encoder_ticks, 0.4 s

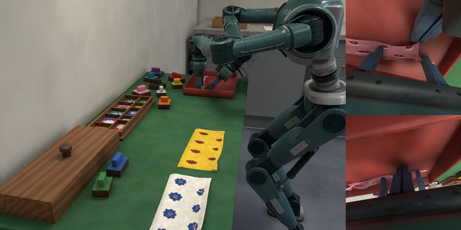R joints 91 -3 -114 108 -134 83 -62, 403 76 22, 63 4 -78, -7 100 0, 1. L joints 77 24 -87 92 81 -88 -108, 454 64 19, -5 0 -100, -8 100 0, 81. Torso joints 312. Base. Camera 218 1477 490, 23 -89 -40, -97 -25 0
3080,2016,750,3275,524,2987,1344,1,2924,2317,1053,3089,2966,1041,820,81,312,0,0,2048

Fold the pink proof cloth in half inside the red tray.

3075,2009,769,3261,562,2997,1341,0,2906,2317,1043,3080,2956,1059,813,81,311,0,0,2048
